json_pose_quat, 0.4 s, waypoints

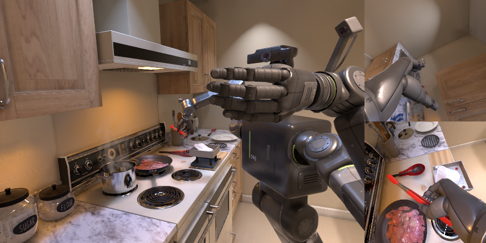R 182 -726 265, 55 -43 -71, -82 -43 -37, 6, tips 17 39 123, 19 62 126, 3 57 123, -12 52 118, -28 58 109. L 392 370 579, 83 -53 17, -55 -83 11, 96, tips 15 12 123, 21 -106 124, 4 -106 125, -13 -107 122, -28 -104 102. Base. Camera 550 687 567, -26 -95 -16, -96 27 -4
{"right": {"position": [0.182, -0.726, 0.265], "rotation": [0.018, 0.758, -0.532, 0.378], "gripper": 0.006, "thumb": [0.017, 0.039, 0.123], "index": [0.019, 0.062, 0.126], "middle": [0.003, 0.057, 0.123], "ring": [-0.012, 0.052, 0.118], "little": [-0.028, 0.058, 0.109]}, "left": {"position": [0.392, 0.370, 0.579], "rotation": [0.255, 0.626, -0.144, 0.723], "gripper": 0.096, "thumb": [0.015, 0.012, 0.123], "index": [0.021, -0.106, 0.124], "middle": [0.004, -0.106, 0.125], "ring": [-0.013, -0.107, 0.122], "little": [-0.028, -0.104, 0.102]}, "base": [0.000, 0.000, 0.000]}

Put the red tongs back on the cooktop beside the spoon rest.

{"right": {"position": [0.185, -0.724, 0.267], "rotation": [0.017, 0.756, -0.533, 0.381], "gripper": 0.000, "thumb": [0.018, 0.069, 0.107], "index": [0.019, 0.038, 0.116], "middle": [0.004, 0.049, 0.119], "ring": [-0.012, 0.049, 0.116]}, "left": {"position": [0.396, 0.373, 0.577], "rotation": [0.254, 0.626, -0.145, 0.723]}, "base": [-0.016, -0.012, 0.015]}
